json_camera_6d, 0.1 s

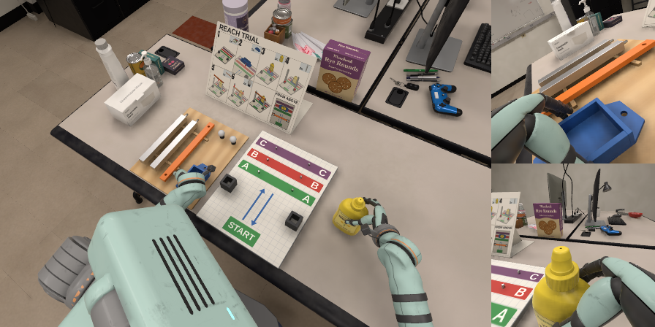R 322 139 896, -50 0 87, 64 -67 37, 71, tips 13 -2 105, 18 82 106, 4 81 106. L -190 60 1086, 22 27 94, 83 45 -33, 81, tips 13 10 103, 18 -89 104, 3 -90 105. Base. Camera 975, -6 -52 -85
{"right": {"position": [0.322, 0.139, 0.896], "rotation": [-0.582, -0.741, -0.335, 0.641, -0.672, 0.371], "gripper": 0.071, "thumb": [0.013, -0.002, 0.105], "index": [0.018, 0.082, 0.106], "middle": [0.004, 0.081, 0.106]}, "left": {"position": [-0.190, 0.060, 1.086], "rotation": [0.509, -0.851, 0.128, 0.833, 0.448, -0.325], "gripper": 0.081, "thumb": [0.013, 0.010, 0.103], "index": [0.018, -0.089, 0.104], "middle": [0.003, -0.090, 0.105]}, "base": [0.000, 0.000, 0.000]}

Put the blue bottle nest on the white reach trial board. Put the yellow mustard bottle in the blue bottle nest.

{"right": {"position": [0.321, 0.140, 0.899], "rotation": [-0.582, -0.741, -0.336, 0.642, -0.672, 0.370], "gripper": 0.071, "thumb": [0.013, -0.003, 0.105], "index": [0.018, 0.082, 0.106], "middle": [0.004, 0.081, 0.106]}, "left": {"position": [-0.189, 0.061, 1.091], "rotation": [0.508, -0.852, 0.126, 0.832, 0.448, -0.328], "gripper": 0.081, "thumb": [0.013, 0.010, 0.103], "index": [0.018, -0.089, 0.104], "middle": [0.003, -0.089, 0.105]}, "base": [0.000, 0.000, 0.000]}
